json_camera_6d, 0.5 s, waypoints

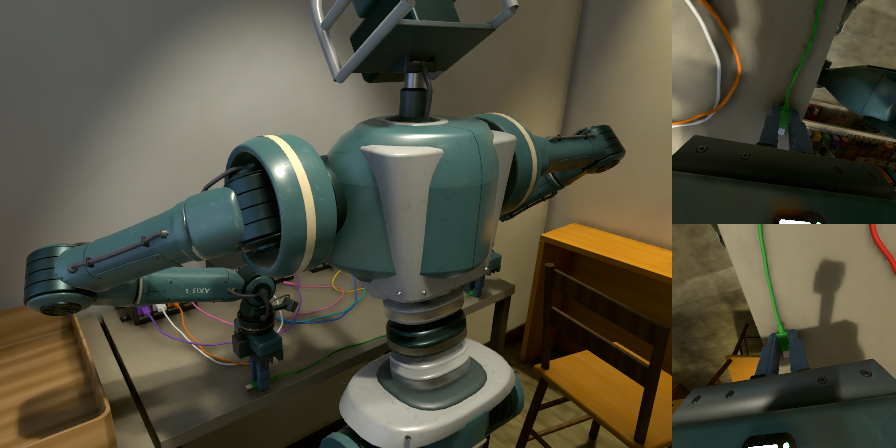R 370 179 1258, 0 94 35, -58 -28 76, 14. L -146 304 908, -1 94 34, 58 28 -76, 14. Base. Camera 609, 1 -94 -34
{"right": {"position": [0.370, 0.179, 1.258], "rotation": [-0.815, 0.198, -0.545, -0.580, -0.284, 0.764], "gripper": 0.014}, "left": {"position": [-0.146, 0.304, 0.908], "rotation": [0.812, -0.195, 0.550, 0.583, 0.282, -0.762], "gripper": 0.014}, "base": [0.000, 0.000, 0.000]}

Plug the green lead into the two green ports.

{"right": {"position": [0.362, 0.165, 1.264], "rotation": [-0.809, 0.197, -0.554, -0.588, -0.280, 0.759], "gripper": 0.000}, "left": {"position": [-0.156, 0.280, 0.915], "rotation": [0.818, -0.191, 0.542, 0.575, 0.279, -0.769], "gripper": 0.000}, "base": [0.001, 0.000, 0.000]}
